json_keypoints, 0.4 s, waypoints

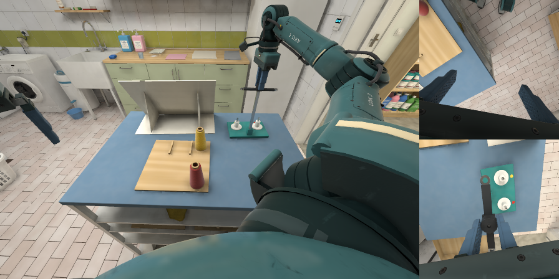R 378 -613 270, 0 0 -100, 78 -63 0, 27. L 460 69 318, 0 0 -100, 0 100 0, 110. Base. Head -44 42. Camera 90 -58 508, 54 -52 -67, -69 -72 0
{"right": {"points": [378.7, -612.8, 389.6, 359.8, -598.5, 269.7, 396.3, -627.9, 269.6]}, "left": {"points": [459.7, 68.9, 437.9, 459.6, 133.9, 317.8, 459.8, 3.9, 317.9]}, "base": [0.0, 0.0, 0.000], "head": [-0.766, 0.731]}

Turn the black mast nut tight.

{"right": {"points": [377.9, -613.1, 389.6, 378.9, -603.7, 269.5, 376.9, -623.6, 269.6]}, "left": {"points": [459.6, 69.0, 437.9, 459.6, 134.0, 317.9, 459.7, 4.0, 317.9]}, "base": [0.1, 0.0, 0.000]}
